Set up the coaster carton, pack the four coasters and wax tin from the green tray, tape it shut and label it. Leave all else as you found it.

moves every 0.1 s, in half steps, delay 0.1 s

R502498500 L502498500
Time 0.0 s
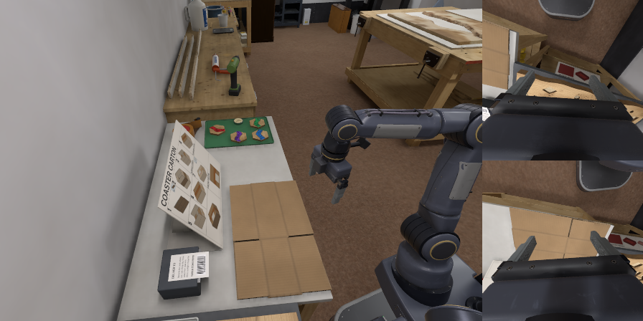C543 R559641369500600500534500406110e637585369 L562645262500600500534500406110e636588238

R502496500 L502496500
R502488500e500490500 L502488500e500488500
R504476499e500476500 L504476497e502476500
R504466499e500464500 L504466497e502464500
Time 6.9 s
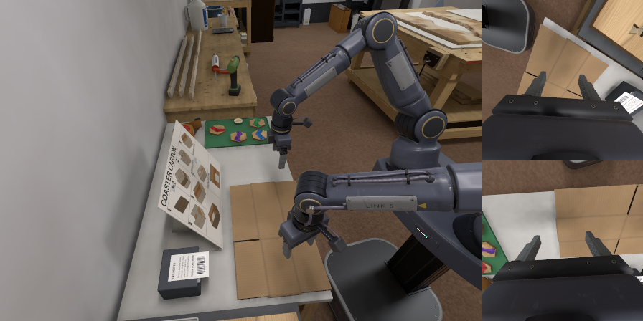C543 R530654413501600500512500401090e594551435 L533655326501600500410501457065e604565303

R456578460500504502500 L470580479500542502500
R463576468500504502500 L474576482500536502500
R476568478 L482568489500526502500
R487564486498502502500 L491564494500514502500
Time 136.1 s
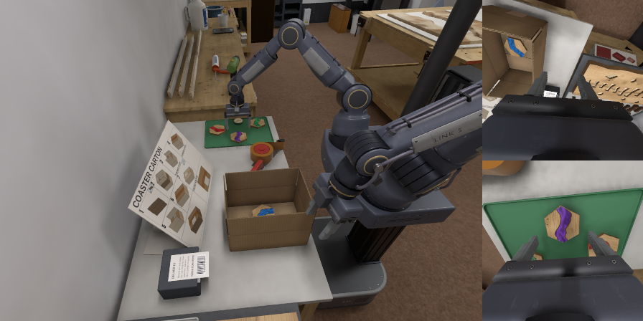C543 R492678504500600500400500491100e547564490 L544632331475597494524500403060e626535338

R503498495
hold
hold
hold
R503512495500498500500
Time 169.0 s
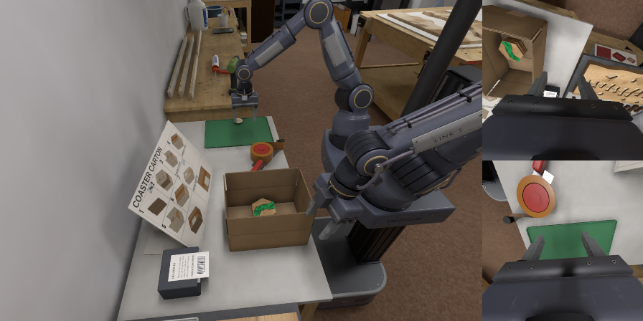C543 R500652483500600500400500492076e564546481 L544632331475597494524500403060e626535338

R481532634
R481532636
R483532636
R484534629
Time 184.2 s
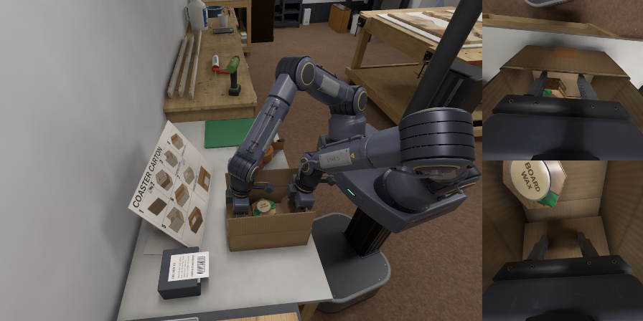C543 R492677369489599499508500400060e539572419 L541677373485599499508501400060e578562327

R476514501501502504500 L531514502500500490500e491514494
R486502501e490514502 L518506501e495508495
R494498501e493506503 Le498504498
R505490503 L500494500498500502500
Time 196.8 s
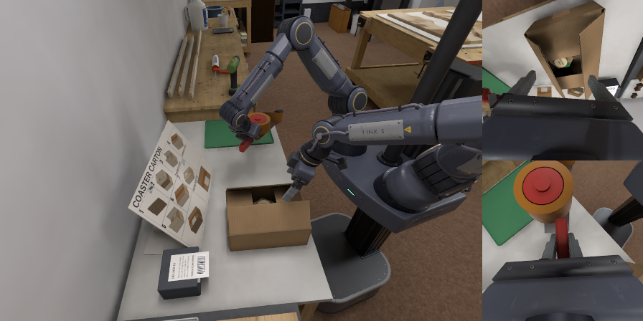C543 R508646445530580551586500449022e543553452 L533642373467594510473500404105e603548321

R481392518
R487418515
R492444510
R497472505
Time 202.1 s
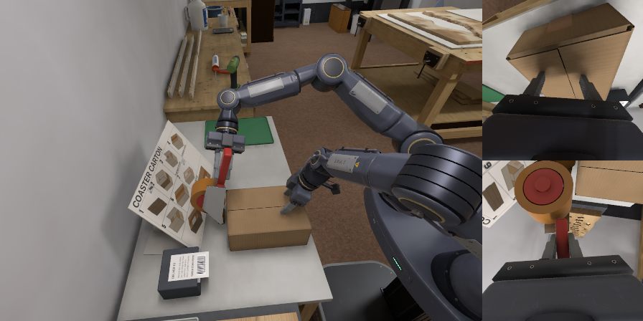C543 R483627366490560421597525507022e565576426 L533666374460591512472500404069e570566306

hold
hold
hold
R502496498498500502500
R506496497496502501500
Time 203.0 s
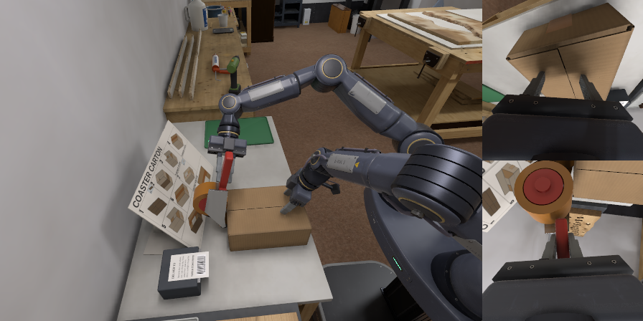C543 R484630366490559420597524505022e565576427 L533666374460591512472500404069e570566306

hold
hold
hold
R510494500
R510486500
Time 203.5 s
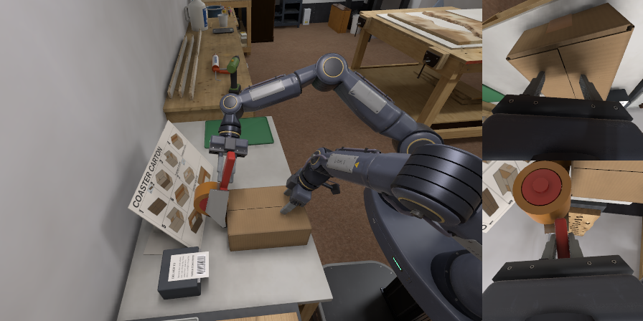C543 R485629366490558419597523505023e566576428 L533666374460591512472500404069e570566306

R508476499
R508468499
R508466499
R510464498
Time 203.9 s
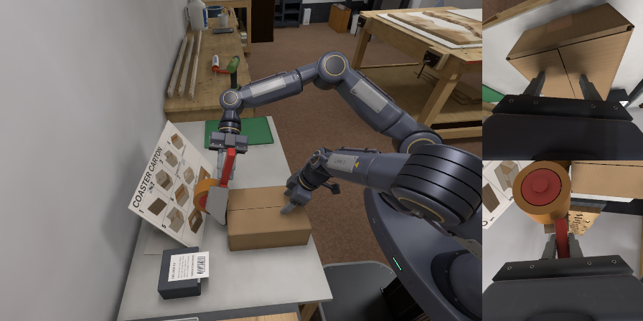C543 R486625366491559420597522505023e567574427 L533666374460591512472500404069e570566306

R512464498500500498500
R516466499500500500500
R520474500500500502500
R527482501499500504500
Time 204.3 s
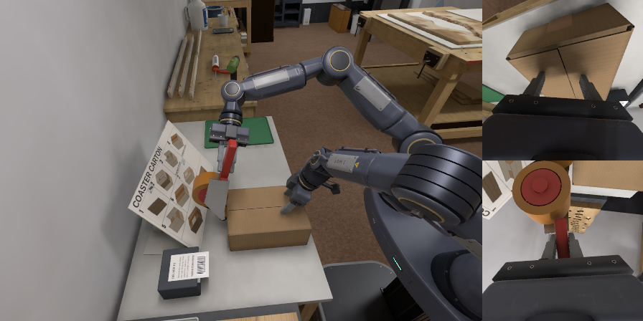C543 R487618366489558420597524505023e569570427 L533666374460591512472500404069e570566306

R531492500499500506500
R535498502499500506500
R539500501501498504500
R541504500500498502500
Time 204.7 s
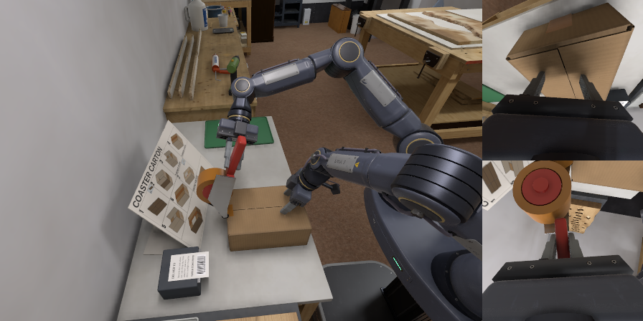C543 R492616367485557419595532504023e576565431 L533666374460591512472500404069e570566306

R545510502501500504500
R553514502501500508500
R557516501502500510500
R555516502500500510500
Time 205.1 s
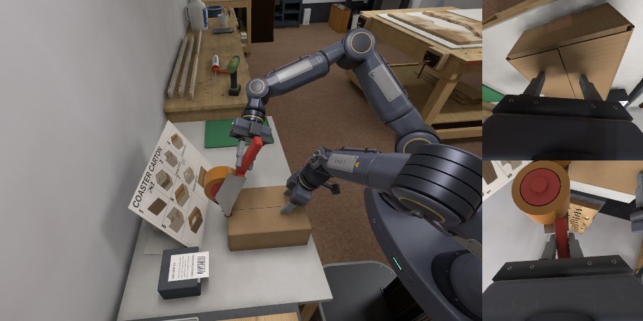C543 R501617367479555419591541504023e585561435 L533666374460591512472500404069e570566306

R541516502501500506500
R529512501502498502500
R516510499
R508508499501500494500
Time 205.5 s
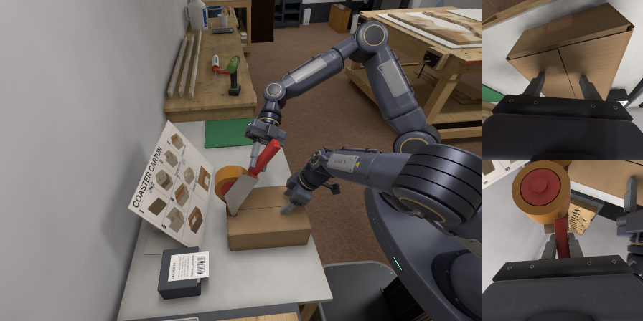C543 R509618367474552419587550504023e593558439 L533666374460591512472500404069e570566306

hold
hold
L501500494
L500488492500502500500
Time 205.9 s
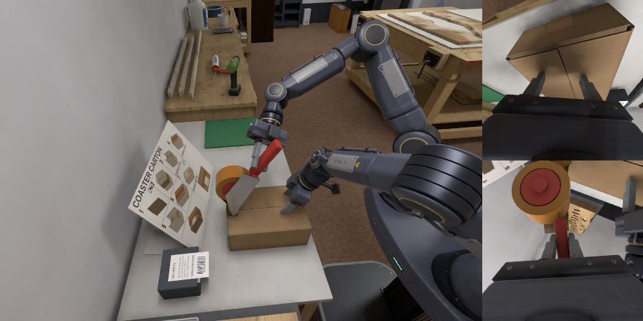C543 R509618367473552419586550504023e593558439 L533666374460591512472500404069e570566306

L497472484503520504500
R506508501501498494500 L494462477508540509496
L487472466512556510500
R504508499 L486488460512566512500
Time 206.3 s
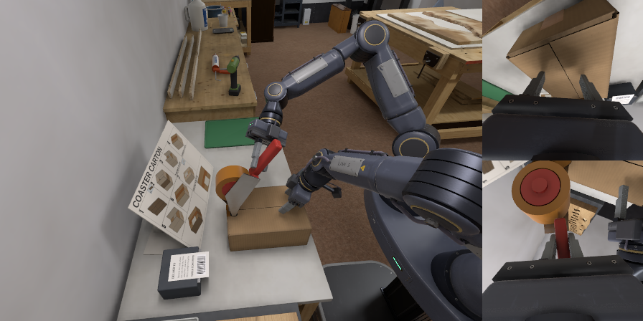C543 R510618367474552418586550504023e593558439 L532661371460590519458501409069e571563298

L488496459513566514506e483526389
L491498461512566512495e475556380
R504508501 L491504463512562512500e475580379
L489510465512558512500e476600386
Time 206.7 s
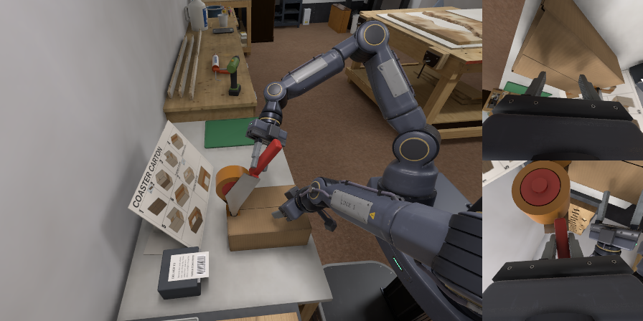C543 R509618367474552418586550504023e593558439 L529660363469584545420503440065e567568274

L493520475508542509504e481588420
L500532488503520506500
R504510501501498494500 L502530498500506502500
L502520500
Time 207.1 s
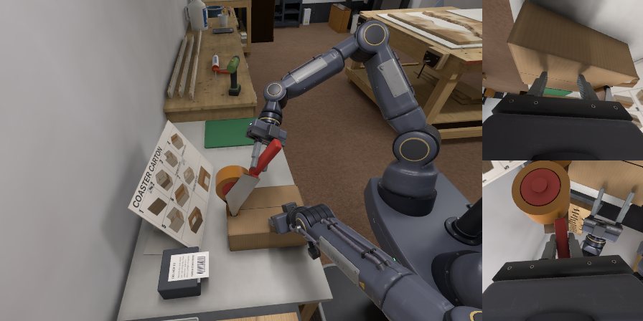C543 R509618367474552418587550504023e593558439 L527664358480579558406500467059e563584257

L502516498
hold
hold
hold
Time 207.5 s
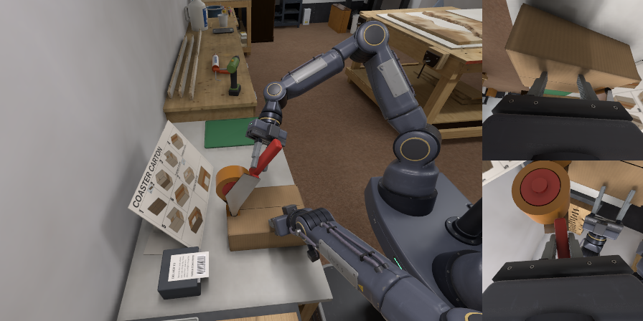C543 R510618368475552418586550505023e593558439 L528665358480578559405500468059e563585257

L500516498
L498516498 B498500500
L493516497 B497500500
L491516498 B496500500
L489516496 B494500500
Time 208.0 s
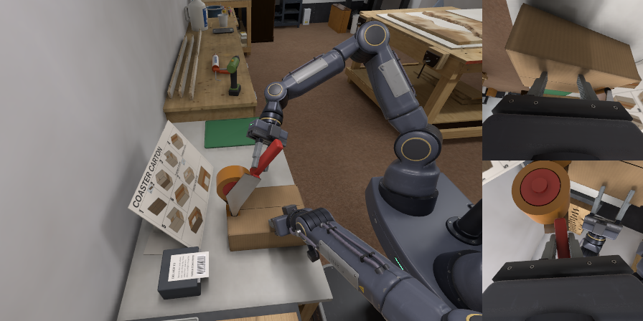C543 R510619368475552418586551505023e593558439 L528665358480578559405500468059e564586257

L485516497 B493500500
L485516497 B493500500
L483516497 B491500500
L479516496 B490500500
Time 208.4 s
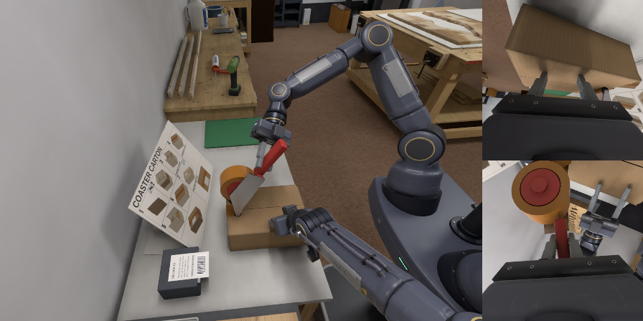C543 R513619368475551418586551505023e596558439 L528665358480578559405500468059e566588257

L479516496 B490500500
L477516496 B489500500
L475516497 B487500499
L473516495 B487500499
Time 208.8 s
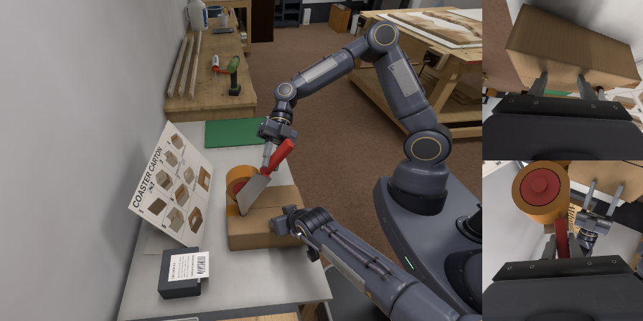C543 R518619368475551418586551505023e601558440 L528665358480578559405500468059e569591257

R505508503 L473516497 B486500500
L471516497 B485500500
L469516496 B485500500
L469516496 B485500500
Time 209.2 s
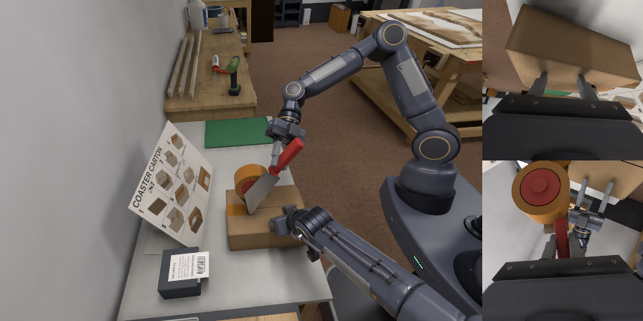C543 R525619369475551418586550505023e607559440 L528665358480578559405500468059e574595258

L469516496 B484500500
L467516496e490526512 B484500500
L467516496e490528512 B484500500
L467516496e490524514 B483500500
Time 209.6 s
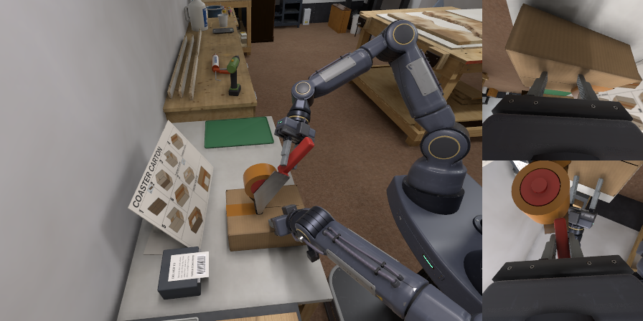C543 R532619369475551418586550505023e614559441 L528665358480578559405500468059e580599259

L465516496e491522516 B482500500
L467516496e491524516 B483500500
L467516496 B484500500
L467516496 B484500500
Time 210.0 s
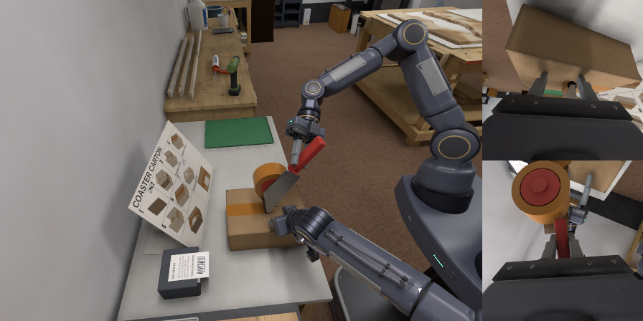C543 R539619370475551418586550505023e622559441 L528665358480578559405500468059e586603262

L467516496 B484500500
L467516496 B483500500
L469516496 B484500500
L471516497 B484500500
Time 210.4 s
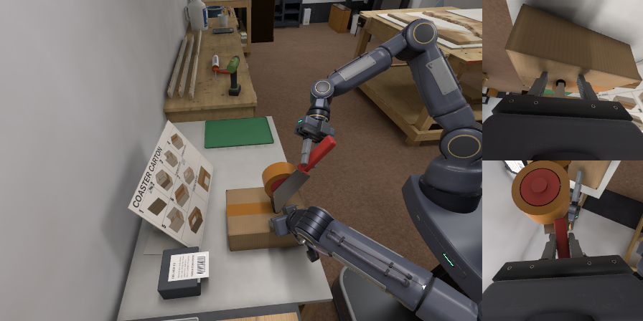C543 R546619370475551418586550505023e629559442 L528665358480578559405500468059e591606266

L471516497 B485500499
L475516497 B486500499
L475516499 B487500500
L477516498 B488500500
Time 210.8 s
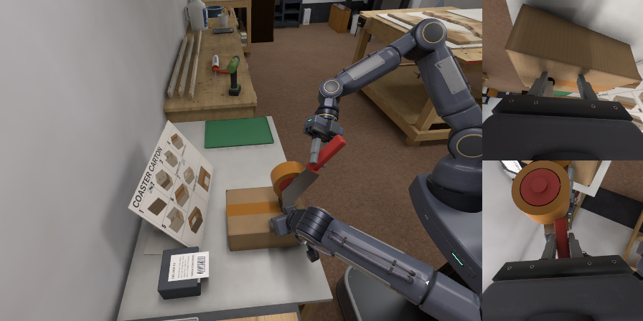C543 R552619371474551418586550505023e635559442 L528665358480578559405500468059e596609271

L479516498 B488500500
L480516500 B489500500
L484516499 B490500500
L486516499 B491500500
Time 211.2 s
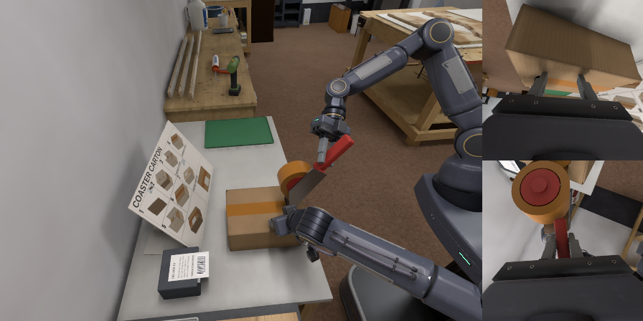C543 R558619371475551418586550505023e640559442 L528665358480578559405500468059e600611275

L487516498 B492500500
L490516500 B494500500
L492516500 B495500500
L494516499 B495500500
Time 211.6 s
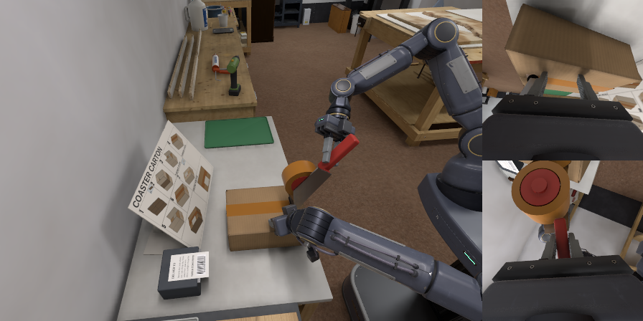C543 R561619371475551418586550505023e644559443 L528665358480578559405500468059e603612279

L496516499
L500516500 B498500500
hold
L502516500
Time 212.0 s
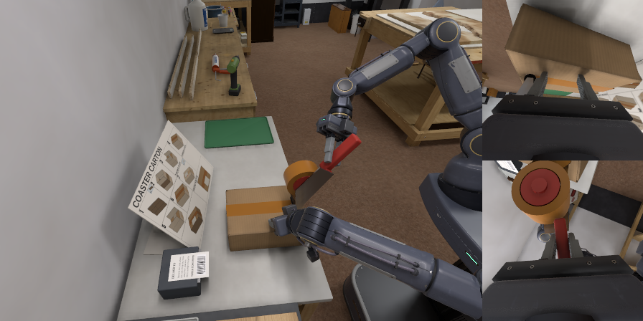C543 R562619371475552418586550505023e645558443 L528665358480578560405500468059e604612280

hold
hold
R510502498501500504500 L500510500498500500500
R522508498501500508500 L500518498498498498500
R536516497500500510500 L500520498
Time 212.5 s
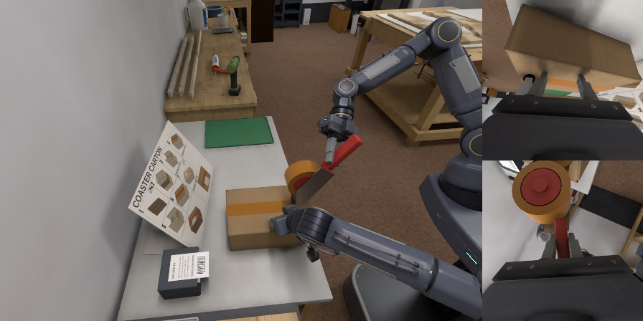C543 R563619371473551418585553505023e647558443 L527665358480578560405500468059e605612280

R544522498500500512500
R546524497502500512500
R540522498501500508500
R535518500501500506500
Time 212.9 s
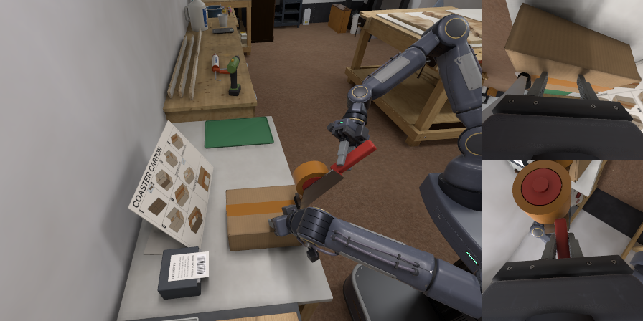C543 R572622371465547419577564504023e654558447 L527665358480578560405500468059e605613280

R531516500501500504500
R531514500501500506500 L502520498
R531514502500498508500e522522528
R531512502500498508500e521534537
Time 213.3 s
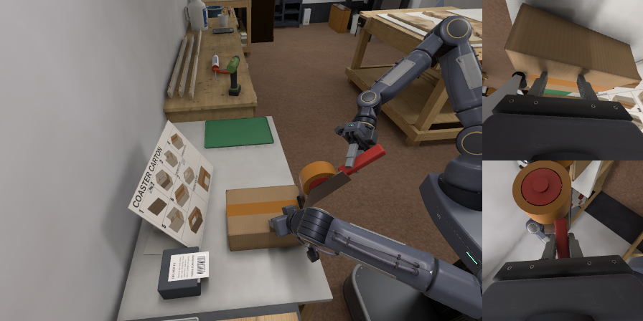C543 R578625371461543419570571504023e659559451 L527665358480577560405500468059e605613280

R531512500500500510500e524538538
R531516500500500510500e524544538
R529518501500498512500e522554541
R524518499499498518500e521568547
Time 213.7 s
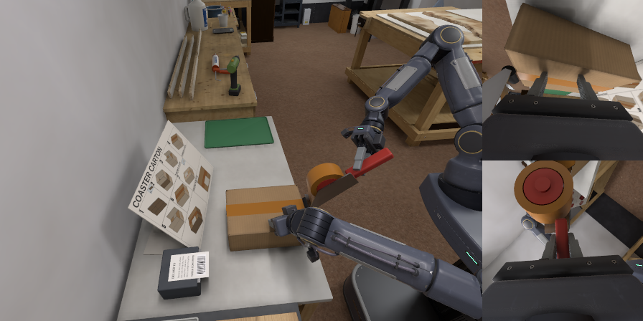C543 R584628372458540418565576504022e665568459 L527665358480577560405500468059e605613280

R522520500497500519500e519574545
R522522500497500519500e520576541
R525524501499500518500e523578534
R523524502499500516500e524576530
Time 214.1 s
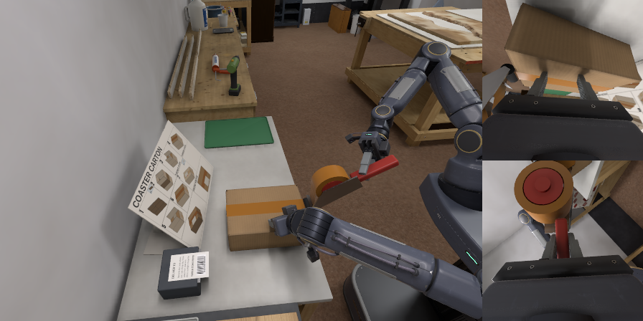C543 R589633372454533418554584503022e669583469 L527665358480577560405500468059e605613280

R522522500497500519500e525578526
R520522498497498519500e522576520
R518524499499500516500e524576518
R514524499499500516500e523572514
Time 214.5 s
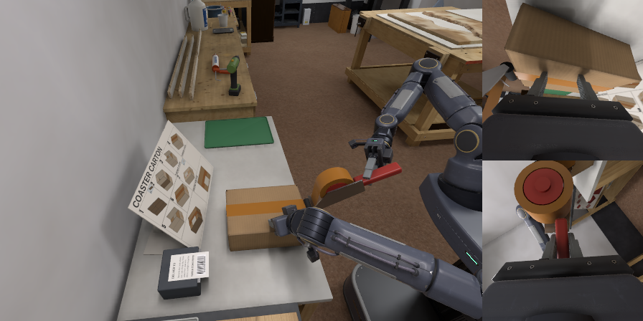C543 R594639372450527418544590502022e674599474 L527665358480578560405500468059e605613280

R512524500499500516500e522578506
R512526498499500516500e525578505 Le499508506
R512524498499500516500e527576501
R512524500499500516500e532574498
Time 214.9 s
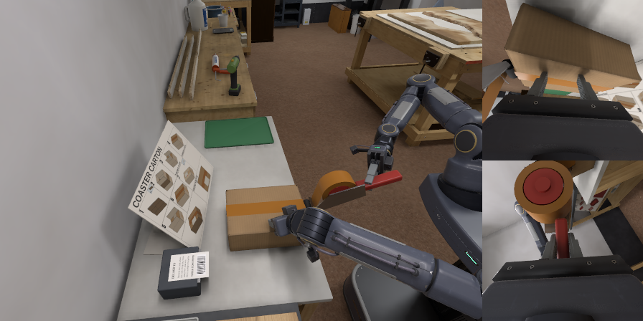C543 R597645372447520418534594502022e679614476 L527665358480578560405500468059e605613280

R510524500499500516500e533576494
R508518499500500512500e527560493
R506510499500500508500e519540492
R502504498499500506500e511530494
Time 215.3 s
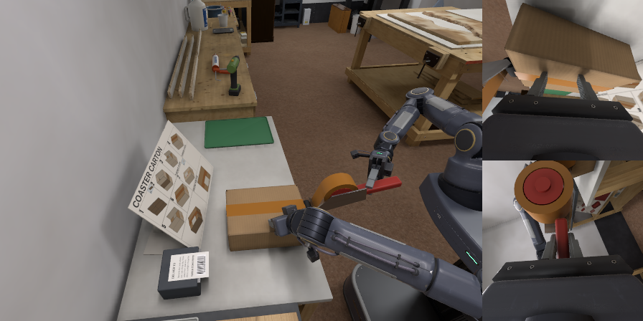C543 R598650373446516418526597501022e685628475 L527665358480578560405500468059e605612280

R496498499e503520495
R489496498499500506500e497520496
R485496497500500508500e493524495
R483494497e495528495
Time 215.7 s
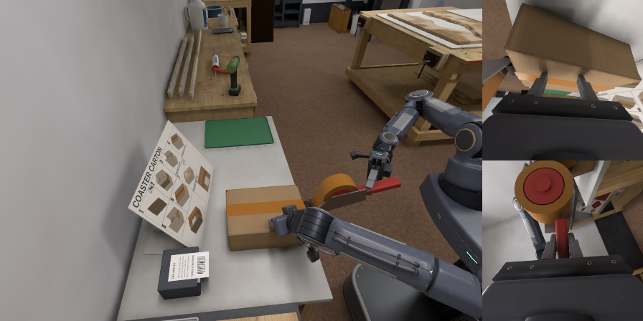C543 R598651372446515417525597501022e685631475 L527665358479577560405500468059e605613280

R484494499e499528494
Re503524495
R492496500500504510500
hold
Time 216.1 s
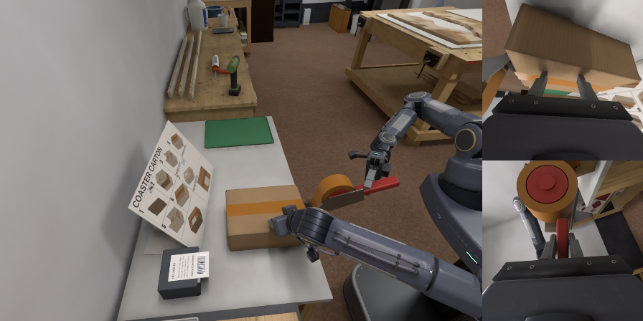C543 R597650372447515417525597502024e684633475 L527665358479577560405500468059e605613280

hold
R494502499500502510500
R494510499498502513500e512546488
R496520499499502514500e525570479
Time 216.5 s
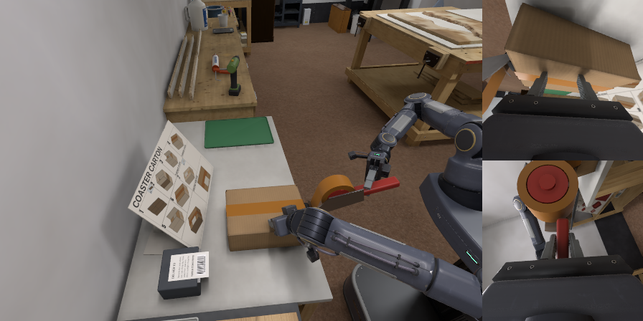C543 R597651372447514417524597502024e685634474 L527665358479577560405500468059e605613280

R498526498499504516500e533584471
R496520501499504514500e529574470
R494512499e520554478
R487498498501502504500e497518493
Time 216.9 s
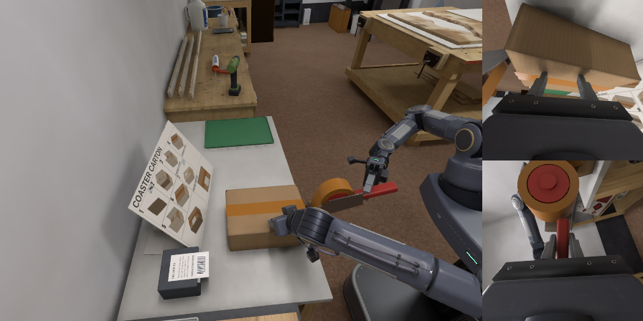C543 R598656372446511417519598501024e690646470 L527665358479577560405500468059e605613280

R479484498502502498500e473482509
R469468498502502487500e446436525
R461456497502504477500e426400526
R457450498501504473500
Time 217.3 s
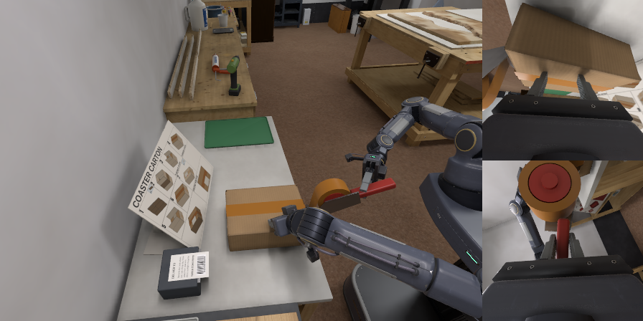C543 R594653372448519417531595502025e683638473 L527665358479577560405500468059e605613280

R457448496501502473500
R458448496503502473500
R460446495503502473500
R462452495499502476500
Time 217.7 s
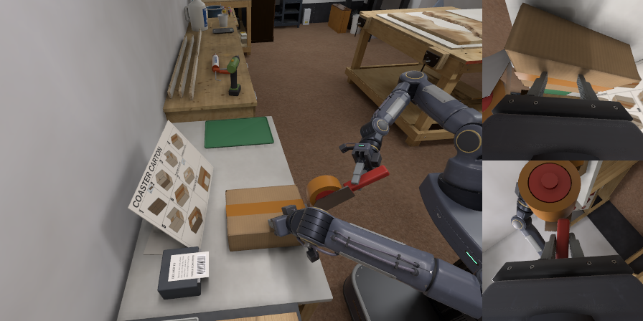C543 R585642372454534418555584505025e668610475 L527665358479577560405500468059e605612280

R464462495500502480500e461436479
R465470496501502482500e463446476
R465472496501502486500e468462480
R471478497500502492500
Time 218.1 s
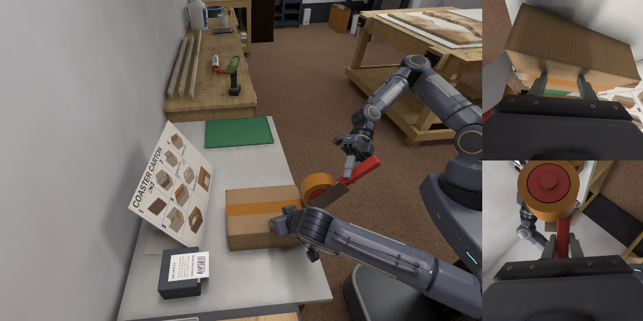C543 R578635371463544418571570505024e658594470 L527665358479577560405500468059e605612280

R479484498500502498500
R487490498
R494494499
R502498500500502508500
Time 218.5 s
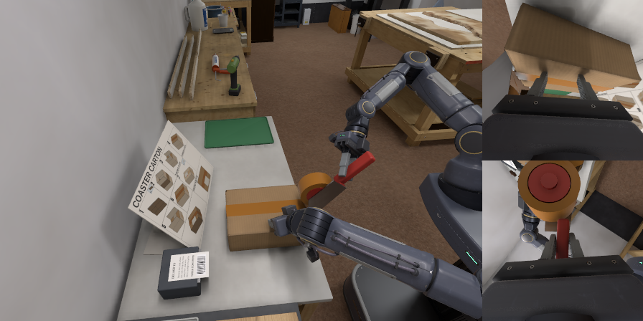C543 R575633371466546418576565505025e654590467 L527665358479577560405500468059e605612280

R510500500499502504500 L504518497
R527496501501502496500 L503502493
R537482501501500484500 L505482485
R512448498502500477500 L513450461
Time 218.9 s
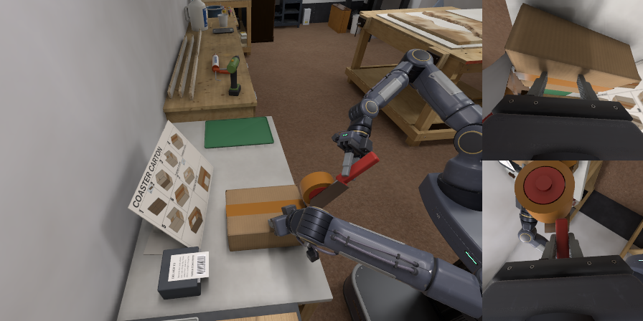C543 R578633372467548419578562505022e656588468 L527665358480578559405500468059e605612280

R477412496501500473500 L525422440
R456398494501500471500 L534422422e526452420
R454404494501500473500 L540440419e528464421
R464424495501500482500 L532456435e527476438
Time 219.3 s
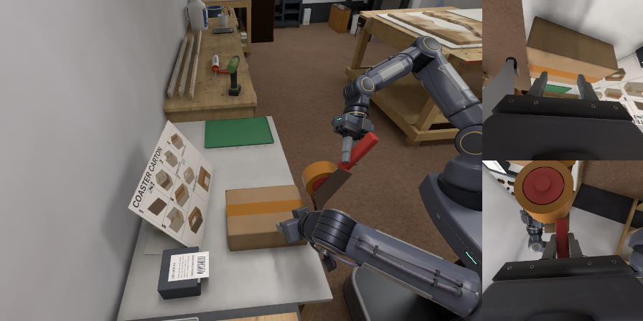C543 R573616371479555419590542506022e653575461 L532651344479579558406500467059e608603267

R479448496500500490500 L522470457e518484464
R492474500499502496500 L513484481
L507494495
hold
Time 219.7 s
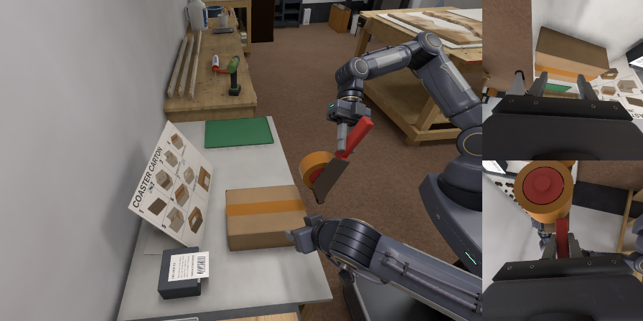C543 R569606371484558420594534506022e648571455 L536646336480579558406500467059e613598257

R502498500
hold
B501496503
B503489507
B505482512
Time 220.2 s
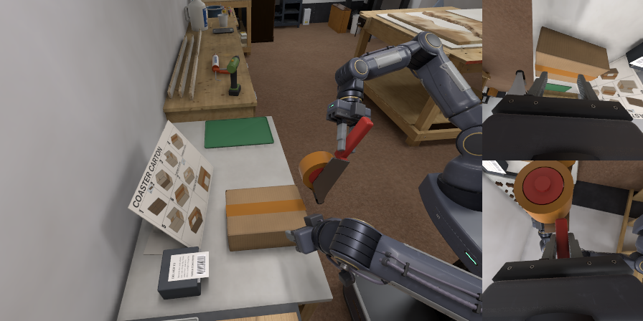C543 R568606371484558420594534506022e647571455 L536645336480579558406500467059e613598258

B508474517
B510467522
B512461527
B514455530
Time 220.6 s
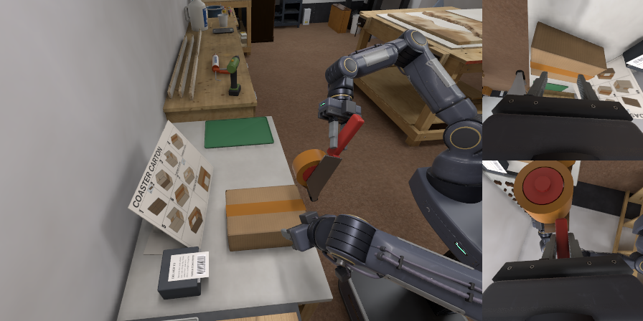C543 R563606374488558419593534511022e637571463 L533645338477579557407500462059e613598264

B516449534
B518445537
B519441540
B520439542
